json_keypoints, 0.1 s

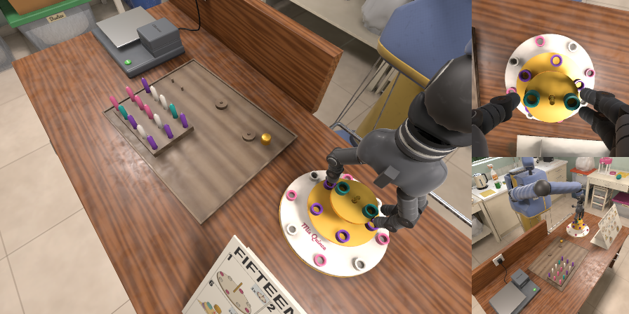R 611 161 165, -2 2 -100, -23 97 2, 89, tips 0 -57 177, 15 53 178, -15 56 178. Camera 898 178 594, -26 -43 -86, -85 52 0
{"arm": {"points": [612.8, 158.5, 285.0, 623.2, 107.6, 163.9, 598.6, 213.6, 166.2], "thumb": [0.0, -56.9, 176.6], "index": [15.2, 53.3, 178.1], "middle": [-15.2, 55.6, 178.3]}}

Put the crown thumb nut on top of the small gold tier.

{"arm": {"points": [614.2, 150.4, 307.0, 622.4, 110.9, 186.3, 600.4, 192.8, 187.8], "thumb": [0.0, -45.0, 176.6], "index": [15.2, 41.3, 178.1], "middle": [-15.2, 43.0, 178.3]}}
